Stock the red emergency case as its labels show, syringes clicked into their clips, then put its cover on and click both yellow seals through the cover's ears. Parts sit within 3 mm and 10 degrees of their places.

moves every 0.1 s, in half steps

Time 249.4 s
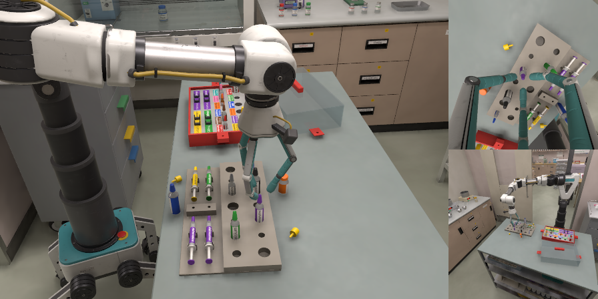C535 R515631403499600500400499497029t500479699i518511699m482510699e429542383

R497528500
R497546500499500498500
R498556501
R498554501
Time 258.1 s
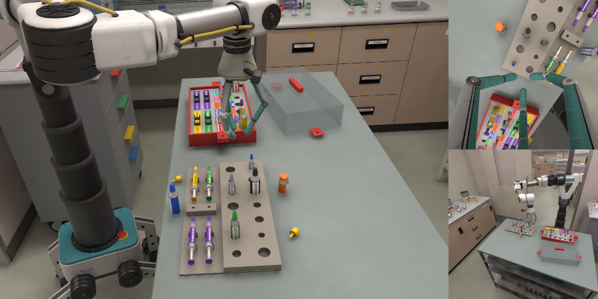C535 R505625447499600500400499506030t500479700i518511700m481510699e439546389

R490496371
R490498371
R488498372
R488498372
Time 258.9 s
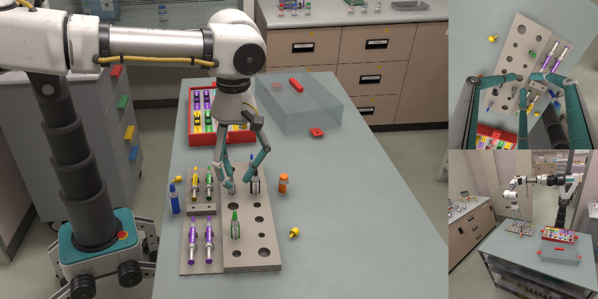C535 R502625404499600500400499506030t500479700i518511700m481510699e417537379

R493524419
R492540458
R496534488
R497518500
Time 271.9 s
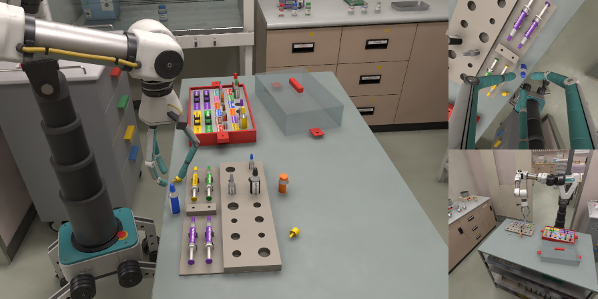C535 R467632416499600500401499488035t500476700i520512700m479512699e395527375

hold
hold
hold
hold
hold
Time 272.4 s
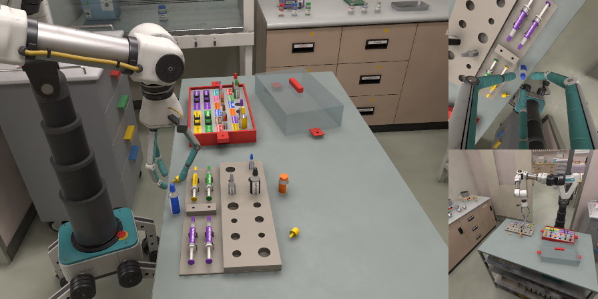C535 R467632416499600500401499488035t500476700i520512700m479512699e395527375

R501498504
hold
hold
hold
hold
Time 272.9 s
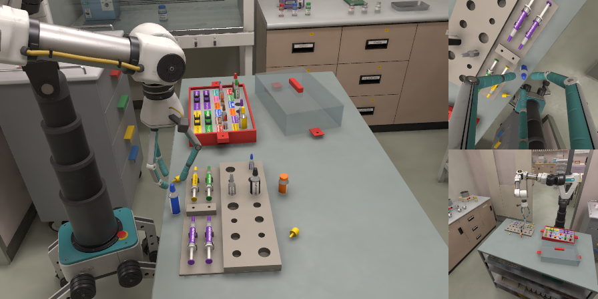C535 R467633416499600500401499488035t500476700i520512700m479512699e395528375

R498512501
R497528500502498499500
R497546500
R497554500500498497500
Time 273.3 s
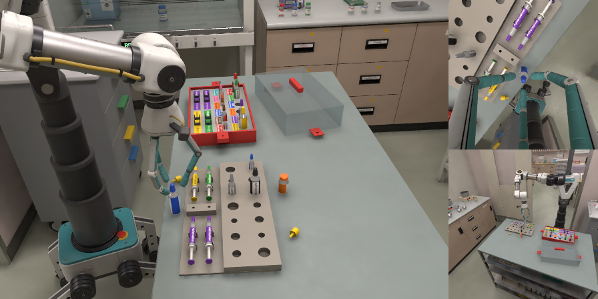C535 R467638416499600501401500487035t500476700i520512700m479512699e396528375

R497554500
R498544501
R498526501
hold
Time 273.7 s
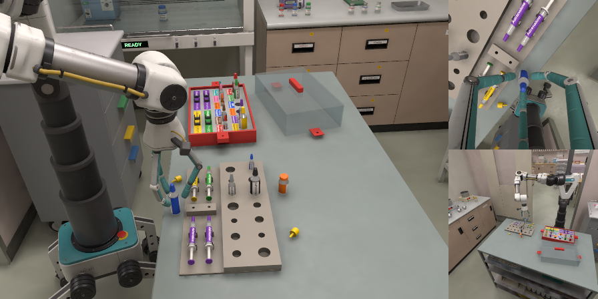C535 R467645416500600500401500487035t500476700i520512700m479512699e400529376

R497502502
R497498502
hold
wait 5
Rt500505500i495497500m504498500
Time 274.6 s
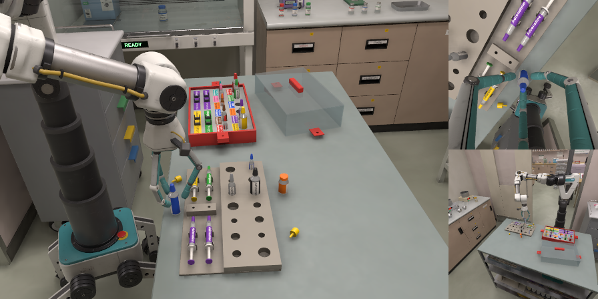C535 R467645416500600500401500487035t500476700i520512700m479512699e400529376

hold
Rt500505500m504498500
Rt500505500i495497500m504498500
Rt500505500m504498500
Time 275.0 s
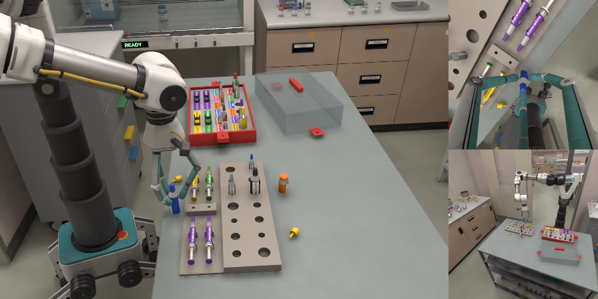C535 R467645416500600500401500487022t500483700i514509700m484509699e400529376

Rt500505500i495497500m504498500
Rt500502500i498498499m501499500
Rt500506498i492495497m507496498
Rt500510496i486491494m513493495
Rt500513495i483490493m516491493
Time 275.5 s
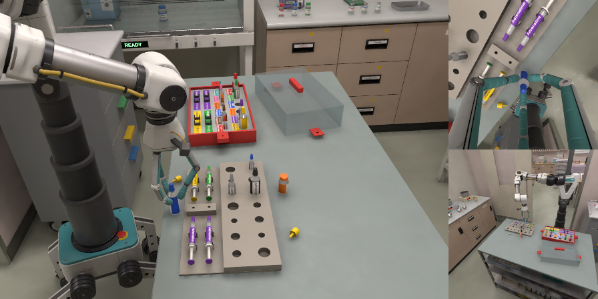C535 R467645416500600500401500487019t500485700i513508700m486508700e400529376

R497486502
R497466502t500509497i486491494m513492495
R498438501t500507497i488492495m510494496e470492498
R498410501e460490498
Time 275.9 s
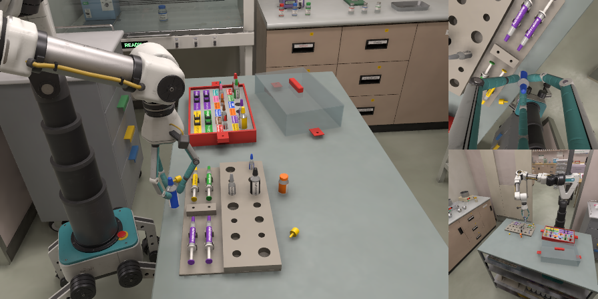C535 R467639415500600500401500487018t500485699i513508699m486508699e398528376

R500388503i488493496
R501374507t500508498
R507386528
R518412562
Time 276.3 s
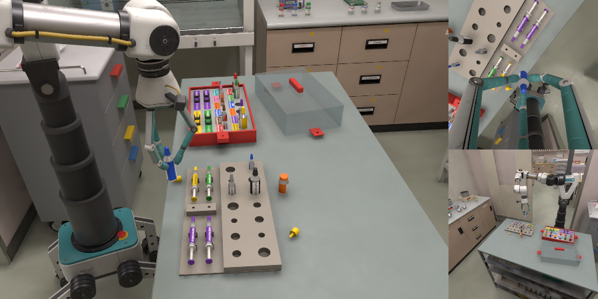C535 R468620418501600500401501487018t500485699i513508700m486508699e391526376

R532446592t500510497i486492494m513493495
R540474616t500511497i484491494m515493495
R543492624t500512496i484491493m515492494
R543498626t500508498i488493496m511495497
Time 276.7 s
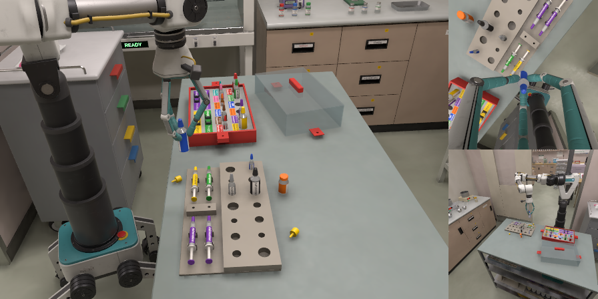C535 R475615436500600500401500487018t500485699i513508699m486508699e407531377

R540498626
R540498626
R540498626m511494496
R540498626
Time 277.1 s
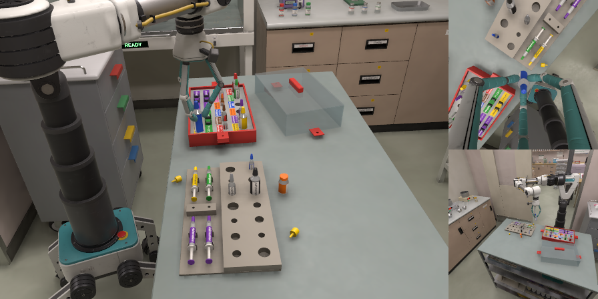C535 R482615458500600500401500487018t500485699i513508700m486508699e429541383

R540498626e616546570
R540498626500502500500e611544580
R540496626e605536585
R540496626e597534592
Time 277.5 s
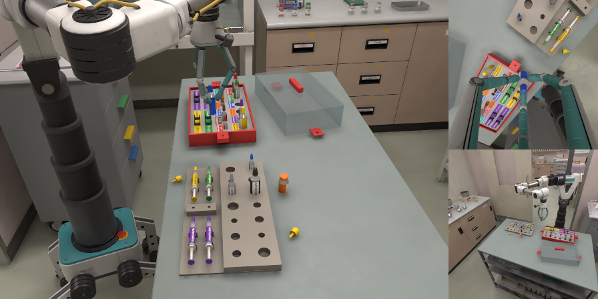C535 R490615479499600500401499488018t500485699i513508700m486508699e451550398

R539498624e588526593
R539496624
R539498624
R539498624
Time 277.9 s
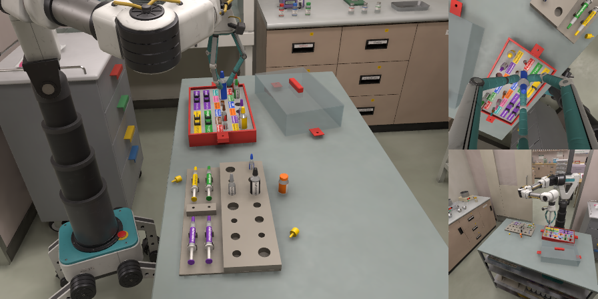C535 R498615500499600500401499488018t500485699i513508700m486508699e466554416

R539498624
R539498624
R538508620
R535526610
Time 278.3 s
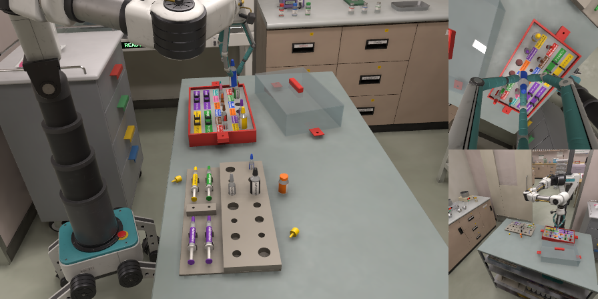C535 R505616521499600500401499488018t500485699i513508700m486508699e477556436

R525552584
R514578553
R504588525t500509497i486492494m513494495
R499582508t500507498i488493495m512495496
